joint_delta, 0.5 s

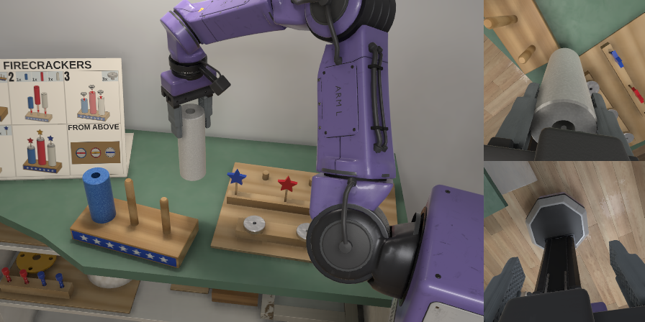R joints 128 46 85 127 87 113 -136, 325 -108 362, 0 0 -100, 0 -100 0, 94. L joints 145 9 -60 94 50 -74 4, 356 608 290, 1 0 -100, 82 -57 1, 54. Torso joints 830. Base. Camera -399 226 894, 73 26 -64, 36 -93 3

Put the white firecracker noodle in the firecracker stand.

R500501499501499500500500 L539547424543472535370489 B500500500
